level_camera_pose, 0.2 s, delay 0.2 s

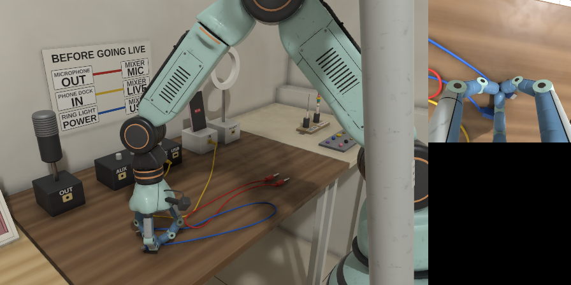R -123 483 602, 7 99 -12, -91 1 -42, 5, tips 0 -10 132, 10 5 133, -9 5 132. Base. Camera 493, 0 38 93, 100 0 0
R469621400507599488409501458005t500500500i500500500m500500500 B500500500

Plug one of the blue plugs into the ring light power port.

R469621402503600494409501459013t500496500i502503499m493504503
